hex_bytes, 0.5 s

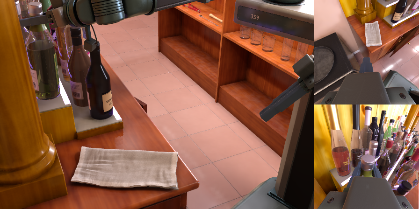R -313 274 840, -87 25 43, 44 0 90, 28. L 220 393 592, -65 76 5, 6 -1 100, 0. Camera 591, 0 53 85, 100 1 0

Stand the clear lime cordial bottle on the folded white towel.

7256314C77A980880DC53800800800800800800FF4
